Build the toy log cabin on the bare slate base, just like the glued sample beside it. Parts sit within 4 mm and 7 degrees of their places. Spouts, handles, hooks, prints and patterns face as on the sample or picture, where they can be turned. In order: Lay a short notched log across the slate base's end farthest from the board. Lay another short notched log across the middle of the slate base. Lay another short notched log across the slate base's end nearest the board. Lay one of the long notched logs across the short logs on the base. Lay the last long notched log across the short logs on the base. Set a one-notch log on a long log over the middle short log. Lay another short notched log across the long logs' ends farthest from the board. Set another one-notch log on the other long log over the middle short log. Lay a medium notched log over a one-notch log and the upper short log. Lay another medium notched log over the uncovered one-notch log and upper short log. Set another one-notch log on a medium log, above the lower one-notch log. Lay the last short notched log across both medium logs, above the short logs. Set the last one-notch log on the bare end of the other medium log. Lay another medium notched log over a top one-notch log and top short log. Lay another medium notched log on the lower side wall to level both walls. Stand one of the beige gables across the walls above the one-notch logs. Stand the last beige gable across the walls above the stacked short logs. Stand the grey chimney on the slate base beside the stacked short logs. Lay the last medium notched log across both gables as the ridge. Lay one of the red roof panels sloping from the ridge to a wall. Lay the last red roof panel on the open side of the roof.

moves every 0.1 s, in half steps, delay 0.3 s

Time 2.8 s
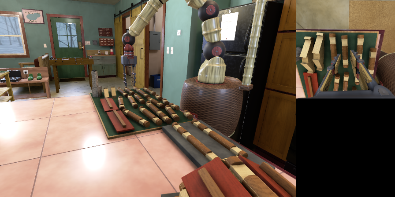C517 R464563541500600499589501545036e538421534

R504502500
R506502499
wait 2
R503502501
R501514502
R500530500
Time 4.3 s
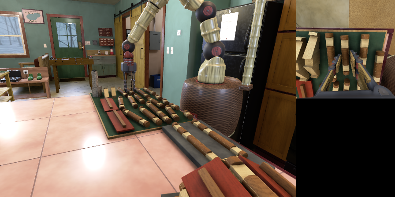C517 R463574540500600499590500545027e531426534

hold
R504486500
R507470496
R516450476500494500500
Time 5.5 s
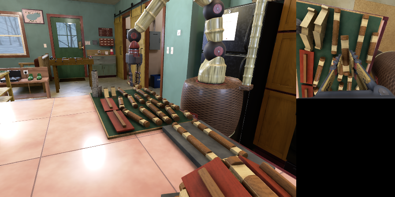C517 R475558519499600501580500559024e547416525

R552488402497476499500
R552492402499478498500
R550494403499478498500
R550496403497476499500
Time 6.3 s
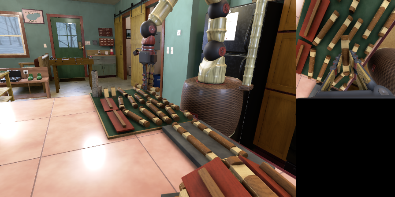C517 R496553477499600501556500583024e561411511

R549500401496476498500
R547502402497476499500
R547500402497476499500
R548502404499476498500
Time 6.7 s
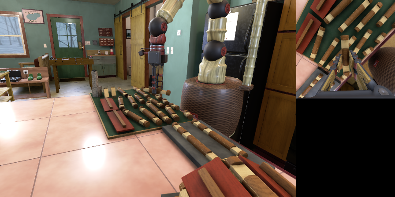C517 R506552456500600501540499591024e565411504

R548504404499478498500
R547504402497478499500
R547504402497476499500
R548506404497476499500
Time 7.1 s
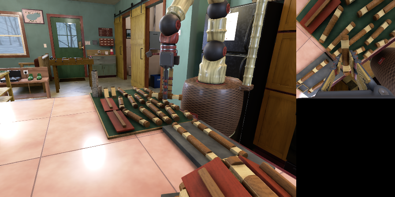C517 R517552435499600501524499597024e567413495

R548508404499476498500
R547508402499476498500
R546508400497476499500
R548510404497476499500
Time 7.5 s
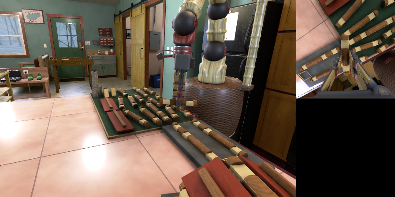C517 R527553414499600501507499600024e569416484

R547512405497478499500
R547514405499478498500
R547514405499476498500
R546518408497476499500
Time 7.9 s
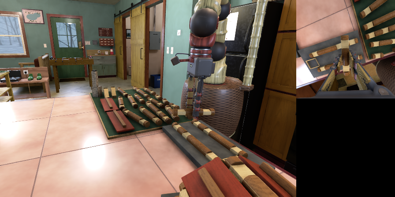C517 R538554393499600501490499599024e571422472

R544522411497478499500
R537526427497482499500
R529528444497486499500
R516524469
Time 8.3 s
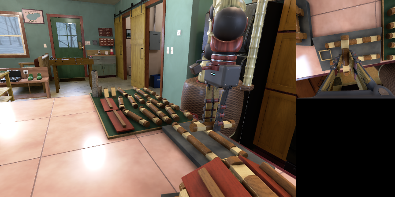C517 R548557373499600501473499596024e573430458

R505518490
R500512500
hold
R499504503
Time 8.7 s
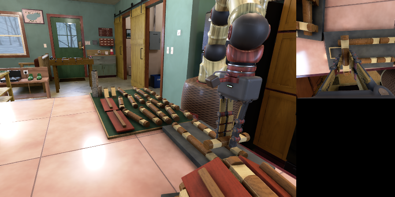C517 R553562362500600501465499594024e575438449

hold
hold
hold
hold
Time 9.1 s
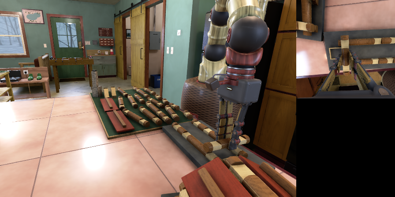C517 R553564362500600500466500594024e575439448

hold
R499498506500498500500
R497498507
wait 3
R504508502
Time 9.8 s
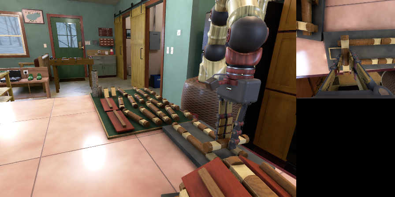C517 R552563362500600500465500594024e575439449

R506516501499500498500
R504524502
R502524503
R500522504
R500516504
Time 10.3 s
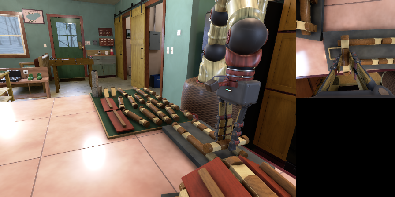C517 R553565362500600500465500594024e575440448

R502510503
R501504502
hold
hold
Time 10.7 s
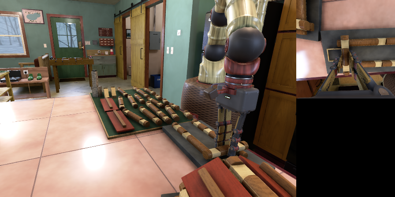C517 R553570362501600500465500594024e574442447

R500502504500500500512
hold
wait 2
R499500503
hold
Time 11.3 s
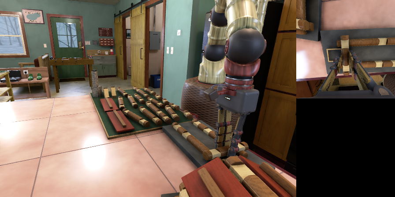C517 R553570362500600500465500594024e575442446

hold
hold
R502486503
R500470507500502500497
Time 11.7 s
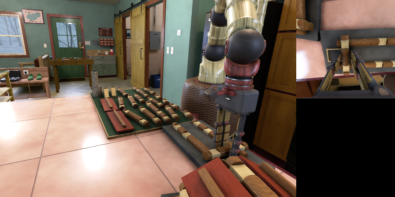C517 R553570362500600500465500594036e574442446

R490450522500506500500
R479442546500514500500
R465450572500524500500
R456468591500530500500
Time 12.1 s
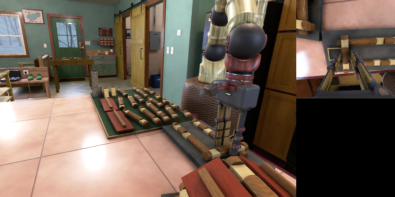C517 R553566363500600500466500594036e575440448

R451482599502532499500
R449486600502532499500
R450490602503532501500
R450492602501532502500
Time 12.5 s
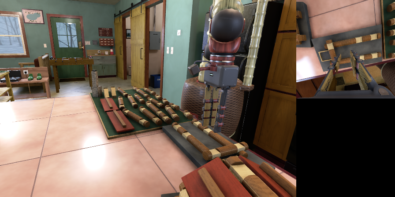C517 R545557378501600499483501599033e573430459

R450494602501532502500
R450496602503534501500
R449496600503534501500
R448498601501532502500
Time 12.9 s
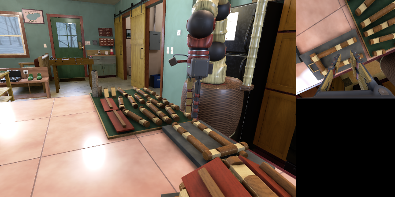C517 R534555399501600499507501600033e570422473

R449500603501532502500
R450500602502532499500e486482542
R449500600502534499500
R449502600503534501500
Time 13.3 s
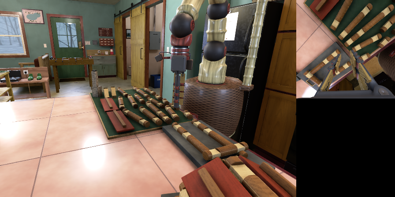C517 R523554420500600499531501595033e568417485

R450506602501532502500
R449504600501532502500
R450506602503532501500
R449508600503532501500
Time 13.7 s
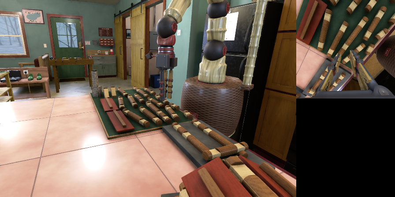C517 R513554441501600499553500585033e565414495

R449510600501532502500
R449510600501534502500
R450512602503534501500
R449514600503532501500
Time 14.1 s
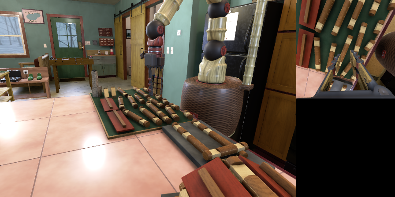C517 R502555462501600499572500570033e562413504

R452520596504532502500
R453524591504530502500
R461528577501526502500
R469530560501520502500
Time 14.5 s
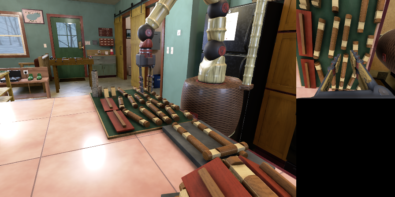C517 R491557483501600498586500550033e557413511

R483528534
R494520513503504501500
R501512502
R502508499501500502500
